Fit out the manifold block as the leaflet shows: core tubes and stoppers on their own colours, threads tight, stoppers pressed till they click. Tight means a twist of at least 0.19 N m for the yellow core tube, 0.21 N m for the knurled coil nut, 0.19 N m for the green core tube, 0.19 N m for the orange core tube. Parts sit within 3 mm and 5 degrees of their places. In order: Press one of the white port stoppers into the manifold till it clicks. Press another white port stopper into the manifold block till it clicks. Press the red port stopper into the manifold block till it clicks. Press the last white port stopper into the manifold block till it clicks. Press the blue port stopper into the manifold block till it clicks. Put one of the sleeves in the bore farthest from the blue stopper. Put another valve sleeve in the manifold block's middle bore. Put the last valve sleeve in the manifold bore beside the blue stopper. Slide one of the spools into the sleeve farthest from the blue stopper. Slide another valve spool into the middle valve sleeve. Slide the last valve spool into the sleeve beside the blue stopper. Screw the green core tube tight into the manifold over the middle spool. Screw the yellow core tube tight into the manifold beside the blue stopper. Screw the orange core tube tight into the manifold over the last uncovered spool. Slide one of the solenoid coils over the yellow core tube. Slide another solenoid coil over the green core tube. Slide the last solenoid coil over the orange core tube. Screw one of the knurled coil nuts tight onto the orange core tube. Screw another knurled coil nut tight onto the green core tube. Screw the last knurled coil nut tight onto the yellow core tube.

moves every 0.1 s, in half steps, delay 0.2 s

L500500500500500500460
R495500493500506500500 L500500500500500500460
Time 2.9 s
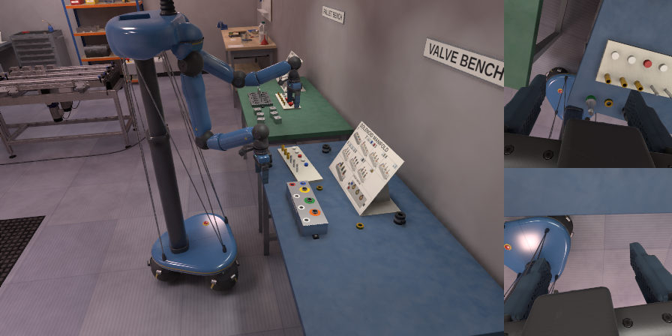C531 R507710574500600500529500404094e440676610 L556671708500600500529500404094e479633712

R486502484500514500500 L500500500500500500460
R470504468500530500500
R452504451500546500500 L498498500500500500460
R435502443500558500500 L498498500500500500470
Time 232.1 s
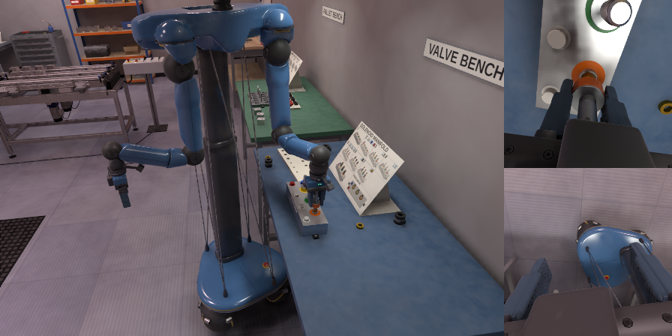C531 R364702526500600500460500592094e435666556 L562712523500600500598500519035e532665596

L500520500
L500524502
L500522500
L500518500
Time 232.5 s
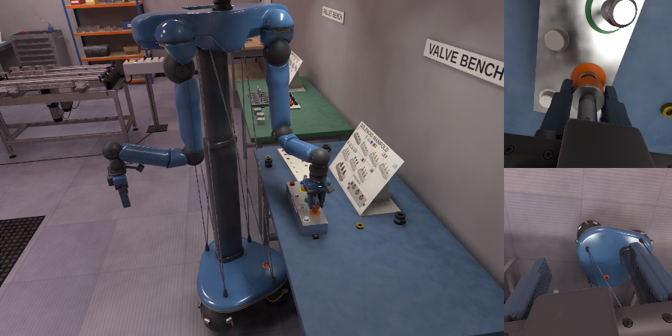C531 R364702526500600500460500592094e435666556 L562715523500600500598500519035e532665597

L500512500
L500508500
L500504500500508500500
L500504500500544500500
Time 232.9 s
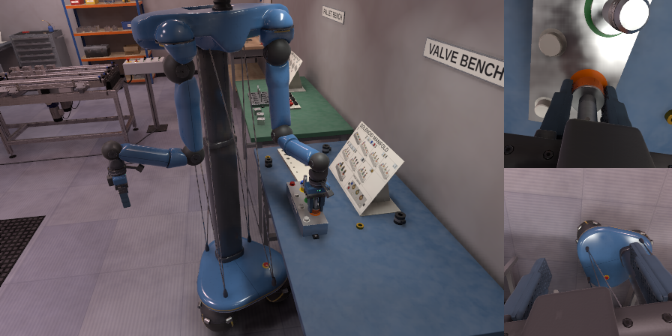C531 R364702526500600500460500592094e435666556 L562720523500600500598500519035e532665597

L500504500500582500500
L500504500500600500500
L500504500500604500500
L500504500500604500500
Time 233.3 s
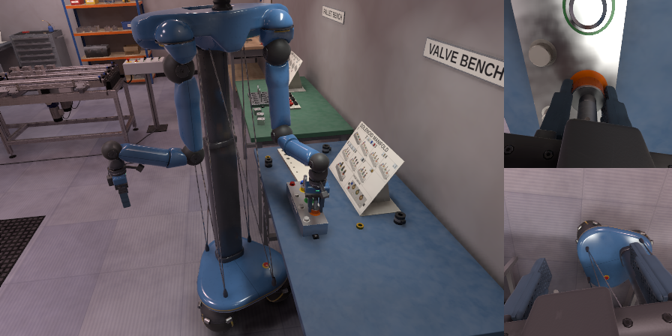C531 R364702526500600500460500592094e435666556 L562720523500600500599500486035e532665597

L502504500500604500500
L502504500500604500500
L502504500500602500500
L502504500500602500500
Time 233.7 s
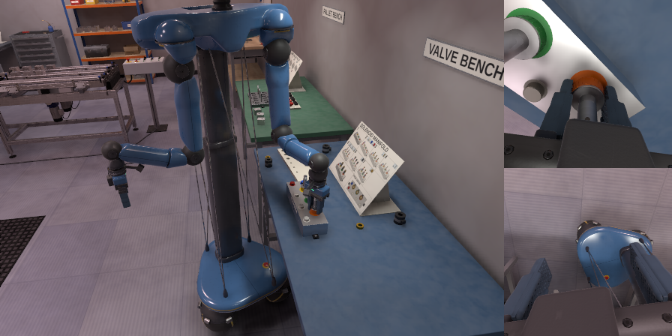C531 R364702526500600500460500592094e435666556 L562720523500600500560500420035e532665597

L502502498500604500500
L502502498500604500500
L502502498500604500500
L502502498500604500500
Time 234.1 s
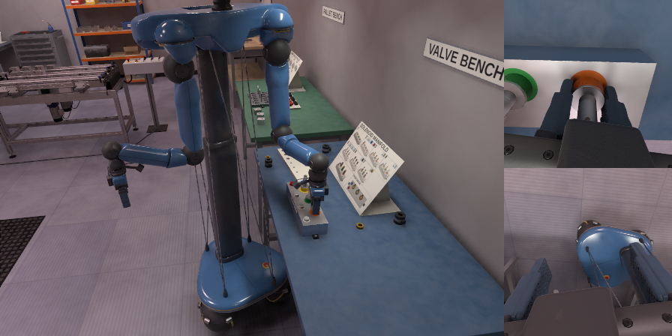C531 R364702526500600500460500592094e435666556 L562720523500600500487500401035e532665597

L502502498500604500500
L502502498500604500500
L502502498500604500500
L502502498500604500500
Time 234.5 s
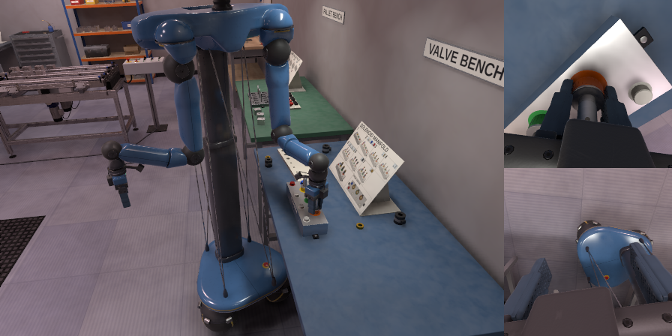C531 R364702526500600500460500592094e435666556 L562720524500600500420500439035e532665597

L500502498500602500500
L501502496500604500500
L500502498500604500500
L500502498500604500500
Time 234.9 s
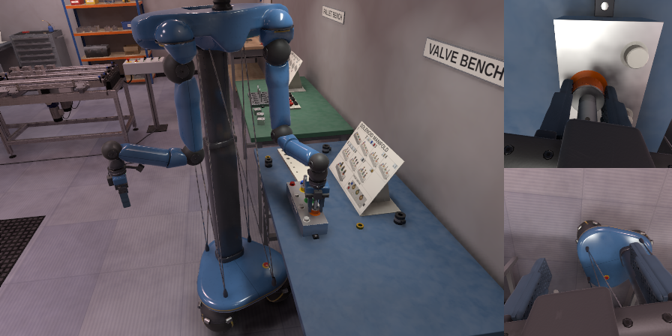C531 R364702526500600500460500592094e435666556 L562720524500600500401500513035e532665597

L500502498500604500500
L500502498500604500500
L500502498500604500500
L500502498500604500500
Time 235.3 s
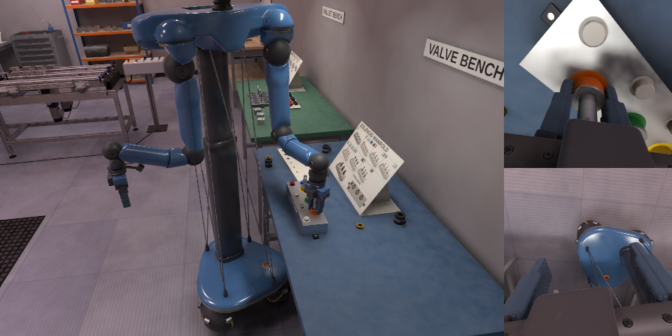C531 R364702526500600500460500592094e435666556 L562720524500600500432500573035e532665597

L500502498500604500500
L498502498500602500500
L498502498500602500500
L500502498500604500500
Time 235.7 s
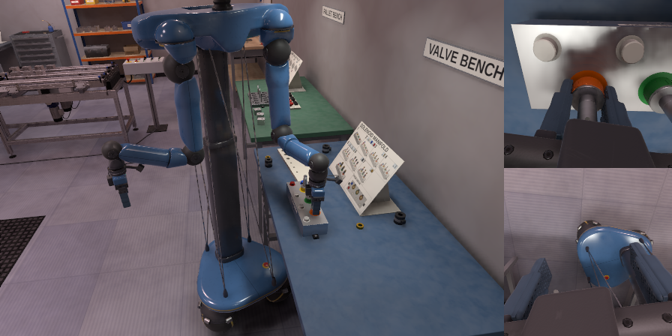C531 R364702526500600500460500592094e435666556 L563720523500600500513500599035e532665597

L500502500500598500500
L500500500500560500500
L500500500500520500500
hold
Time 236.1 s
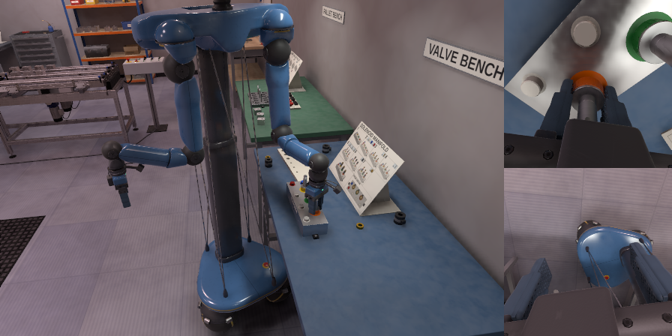C531 R364702526500600500460500592094e435666556 L562720523500600500578500562035e532665597

hold
L500502500500500500514
L500502500500500500509
hold
hold
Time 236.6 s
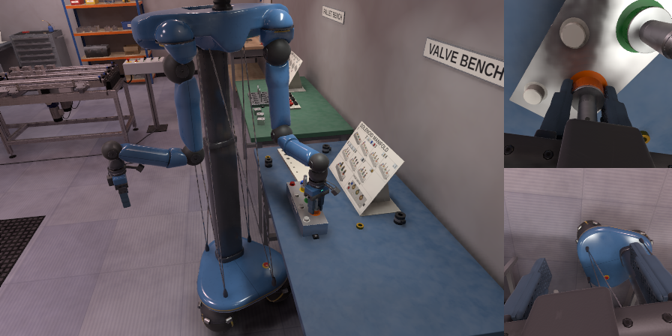C531 R364702526500600500460500592094e435666556 L562720523500600500583500555035e532665597

hold
hold
L500498500500476500500
L500498500500432500500
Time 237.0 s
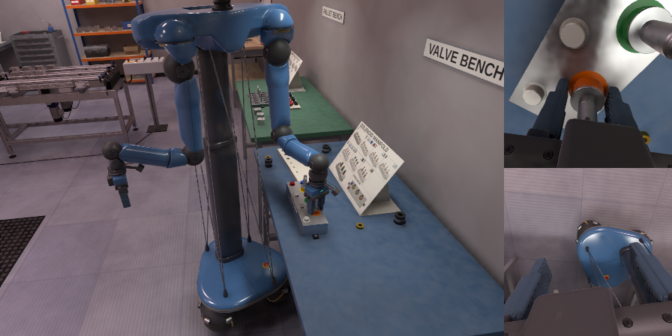C531 R364702526500600500460500592094e435666556 L562721523500600500583500555044e532665597

L500500500500402500500
L500500500500392500500
L500500500500392500500
L500500500500392500500
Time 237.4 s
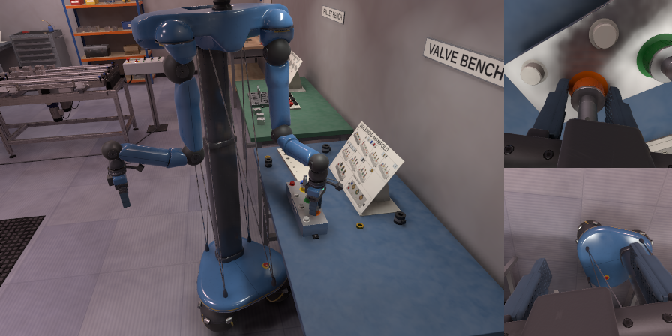C531 R364702526500600500460500592094e435666556 L562721523500600500542500591044e532665597

L500500500500392500500
L500498500500392500500
L500498500500392500500
L500500500500392500500
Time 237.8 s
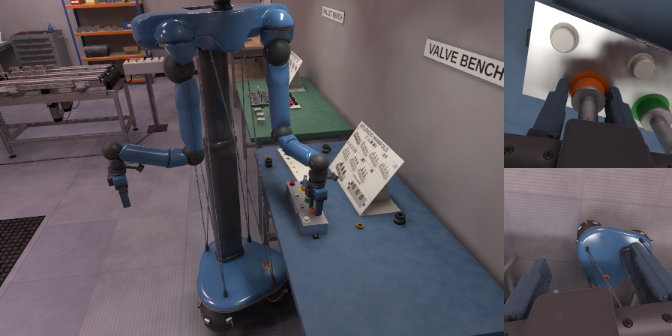C531 R364702526500600500460500592094e435666556 L562721523500600500462500592044e532665597

L500500500500392500500
L500500500500392500500
L500500500500392500500
L500500500500392500500
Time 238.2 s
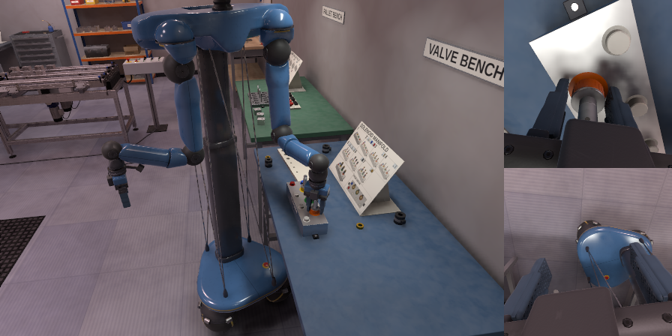C531 R364702526500600500460500592094e435666556 L562721523500600500406500534044e532665597

L500498500500392500500
L500498502500390500500
L500500500500390500500
L500500500500392500500
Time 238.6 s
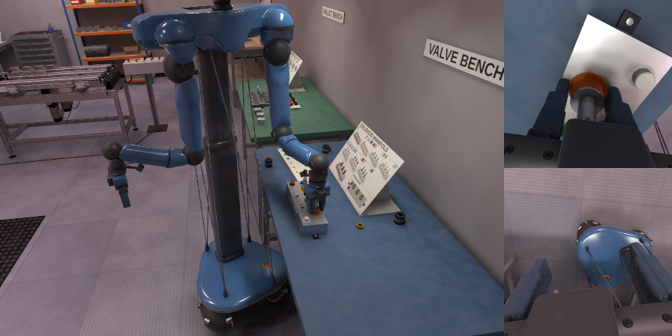C531 R364702526500600500460500592094e435666556 L562720523500600500411500454044e532665597

L500500500500392500500
L500500500500392500500
L500500500498392500500
L500500502498392500500
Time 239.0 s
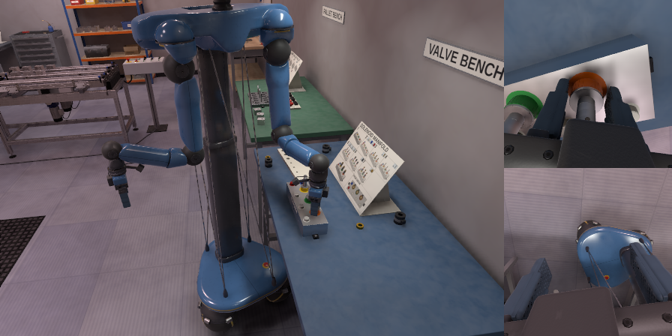C531 R364702526500600500460500592094e435666556 L562721523500600501475501403044e532665597

L500500502500408500500
L500498500500436500500
L500498498500464500500
hold
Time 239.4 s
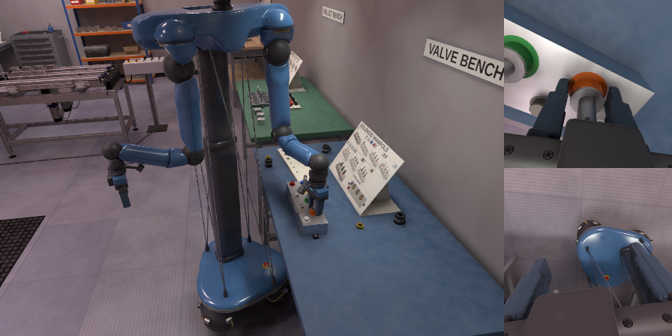C531 R364702526500600500460500592094e435666556 L562721523500600500546500411044e532665597

L500500500500498500500
hold
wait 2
L500500500500500500460
L500500500500500500460
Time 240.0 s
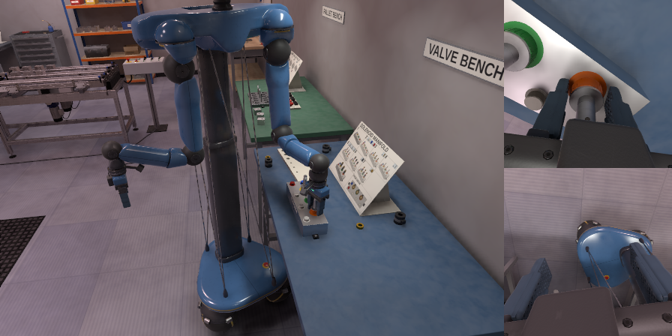C531 R364702526500600500460500592094e435666556 L562721523500600500555500417044e532665597

L500500500500500500460
hold
L500498500500500500463
hold
L500498498498508500500
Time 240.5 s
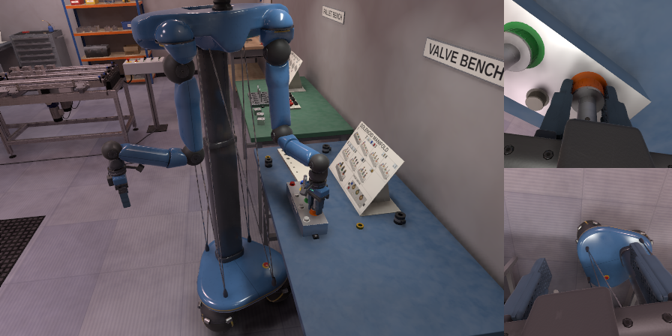C531 R364702526500600500460500592094e435666556 L562721523500600500555501417036e532665597

L500498498498544500500
L500498498500582500500
L500498498500600500500
L500498498500602500500
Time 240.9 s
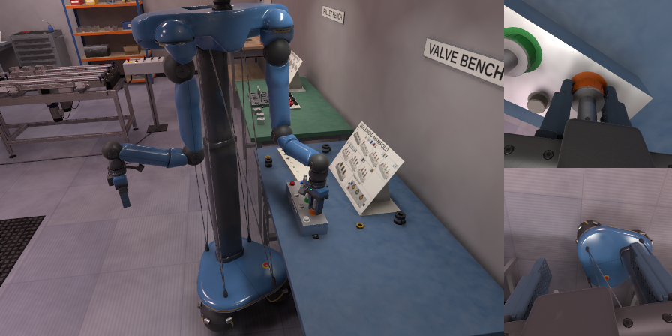C531 R364702526500600500460500592094e435666556 L562721523500600500543500410036e532665597

L500498498500602500500
L500498498500602500500
L500498498500604500500
L500498498500604500500
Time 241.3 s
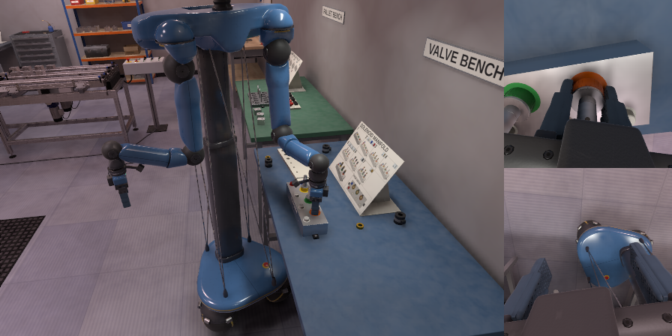C531 R364702526500600500460500592094e435666556 L562721523500600500468500405035e532665597

L500498498500602500500
L500498498500602500500
L500498498500602500500
L500498498500602500500
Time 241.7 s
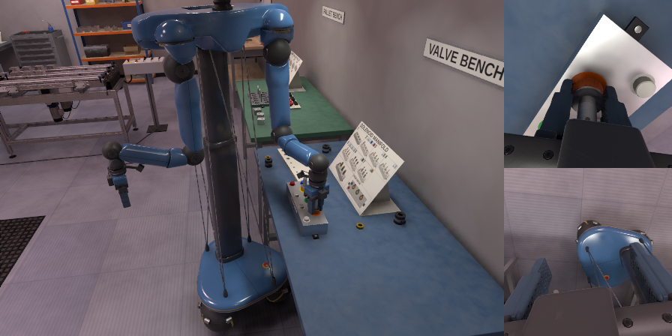C531 R364702526500600500460500592094e435666556 L562721523500600500410500456035e532665597

L500498498500604500500
L500498498500602500500
L500498498500602500500
L500498498500602500500
